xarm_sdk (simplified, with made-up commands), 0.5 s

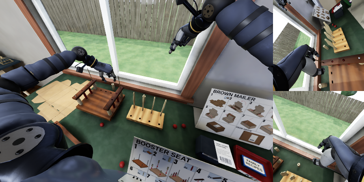R 646 73 491, -1 38 -92, 99 11 3, 25, tips 15 19 124, 15 74 125, 6 43 74, -10 40 66, -22 39 60. L 496 400 283, 13 -1 -99, -45 89 -7, 30, tips 15 -15 125, 15 -77 125, 6 -44 74, -10 -40 66, -21 -39 60. Base. Head 24 46. Camera 124 34 680, 64 29 -71, 41 -91 0
right.set_servo_cartesian([645.7, 72.7, 491.4, 177.8, -22.5, 97.3])
right.set_gripper_position(223)
right.move_thumb(14.8, 18.6, 123.9)
right.move_index(14.7, 74.5, 125.3)
right.move_middle(6.5, 43.1, 73.8)
right.move_ring(-9.7, 39.9, 65.9)
right.move_little(-21.6, 38.8, 59.8)
left.set_servo_cartesian([496.1, 400.1, 282.7, -175.9, 6.5, -152.6])
left.set_gripper_position(265)
left.move_thumb(15.1, -15.3, 124.5)
left.move_index(15.5, -76.5, 125.5)
left.move_middle(6.0, -43.8, 74.4)
left.move_ring(-9.8, -40.1, 65.9)
left.move_little(-21.5, -39.1, 59.7)
base.move(0.0, 0.0, 0.0)
head.move(24.4, 45.6)

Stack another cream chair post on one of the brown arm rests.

right.set_servo_cartesian([645.8, 72.7, 491.4, 177.8, -22.5, 97.3])
right.set_gripper_position(225)
right.move_thumb(14.9, 18.5, 123.9)
right.move_index(14.5, 74.5, 125.3)
right.move_middle(6.5, 43.9, 73.0)
right.move_ring(-9.8, 40.3, 66.2)
right.move_little(-21.1, 39.3, 59.4)
left.set_servo_cartesian([528.0, 429.0, 323.1, -175.4, -2.1, -133.4])
left.set_gripper_position(103)
left.move_thumb(15.4, -24.6, 123.1)
left.move_index(15.5, -67.3, 123.9)
left.move_middle(6.0, -43.8, 72.9)
left.move_ring(-9.8, -40.1, 64.9)
left.move_little(-20.9, -39.0, 59.0)
base.move(-0.1, 0.0, 0.0)
